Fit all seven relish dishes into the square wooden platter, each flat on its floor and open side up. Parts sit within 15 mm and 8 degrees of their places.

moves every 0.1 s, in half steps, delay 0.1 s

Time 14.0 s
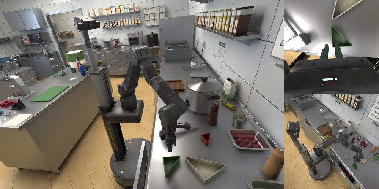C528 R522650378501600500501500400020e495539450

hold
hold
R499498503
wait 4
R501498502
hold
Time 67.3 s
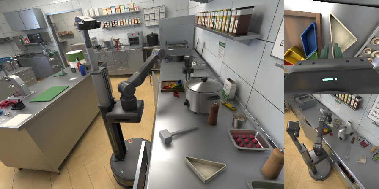C528 R613655604500600500600500500020e533567567

hold
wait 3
R496506498
R497516499
R497528499
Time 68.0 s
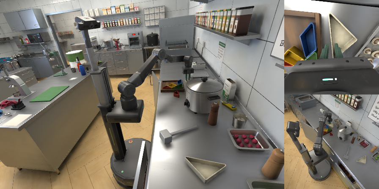C528 R613656604500600500600500500020e533567567

R497534499
R499536498
R499532498
R498520497
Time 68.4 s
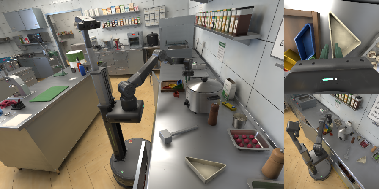C528 R613664604500600500600500500020e535570568

R496508498
hold
R497500499
hold
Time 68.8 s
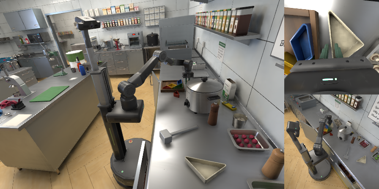C528 R613667604500600500600500500020e535572568

hold
R499496498500500500480
hold
hold
hold
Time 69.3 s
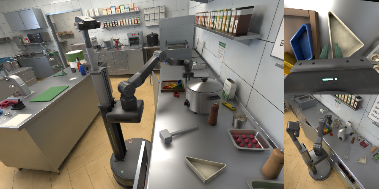C528 R613667604500600500600500500020e535572568

hold
hold
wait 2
R496484498
R496466498
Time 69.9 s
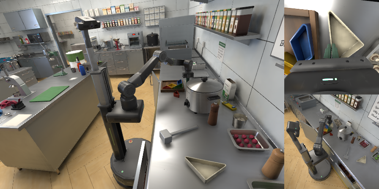C528 R613667604500600500600500500003e535572568

R490436499
R479414501502504499500
R443420503502506499500
R407442506500506500500
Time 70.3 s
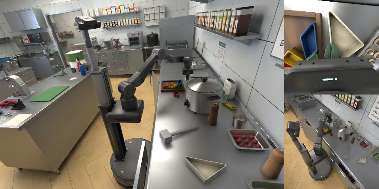C528 R611655604500600500600500498003e532565567

R383468509498508501500
R373488509500508500500
R370496508500508500500
R372496507500510500500
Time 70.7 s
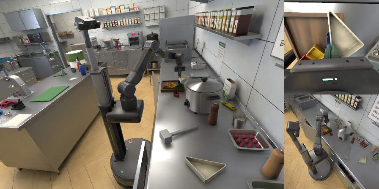C528 R587648606500600500600500493003e516546565

R376496509500508500500
R380498509500506500500
R394498508500506500500
R411500504500506500500
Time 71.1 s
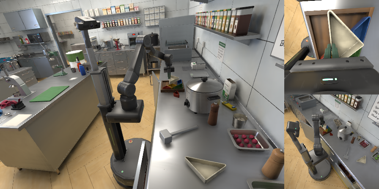C528 R560648608501600500599499486003e500534563

R436508503
R459514502
R481512500
R494506499500502500500
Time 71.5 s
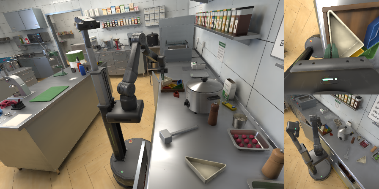C528 R545650609501600500599500484003e492530563

hold
R499498498500500500500
R499498498
hold
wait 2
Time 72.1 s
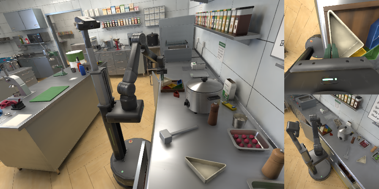C528 R544651610500600500599500483003e492531563

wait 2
R499502498
R499506498
R498508497
R498508497
R499508498
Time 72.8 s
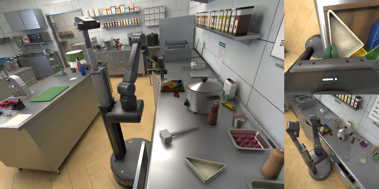C528 R544652609500600500599500483003e492531564

R499510498
R499508498
R499508498
R501508497
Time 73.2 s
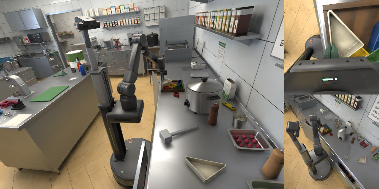C528 R544655609500600500599500483003e493532565

R501508497
R499508498
R499510498
R499508498
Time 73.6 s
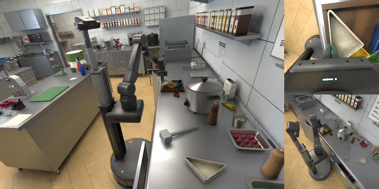C528 R544657609500600500599500483003e494534566

R498508497
R497508495
R496508493
R497506495
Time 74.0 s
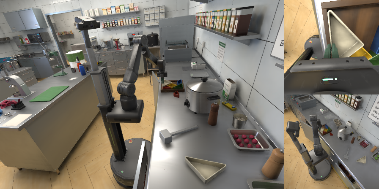C528 R544660609500600500599500483003e495535567

R498506497
R498506497
R498504497
R499500498
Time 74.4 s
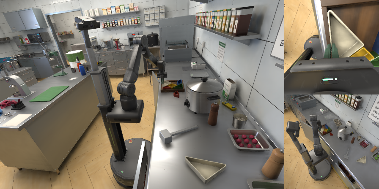C528 R544662608500600500599500483003e495535568

hold
hold
R499500498500500500517
hold
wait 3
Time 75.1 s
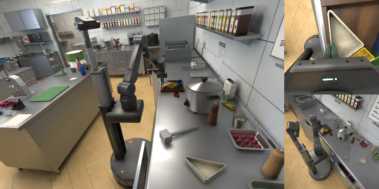C528 R544662608500600500599500483003e495535568

hold
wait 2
R499486498
R500472496
R508458476500508500500
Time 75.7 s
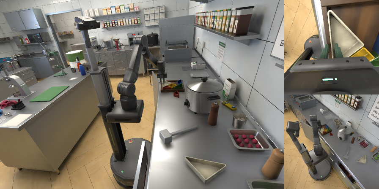C528 R544661609500600500599500483020e495535568

R521452454500516500500
R533462425500524500500
R544480404500532500500
R548490396500538500500
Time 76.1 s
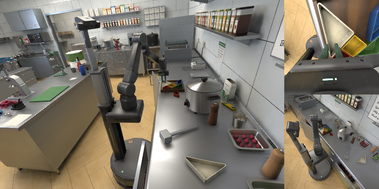C528 R548653599500600500596500472020e495530559

R547496395500540500500
R547500398500540500500
R544502401500536500500
R539506412499530498500
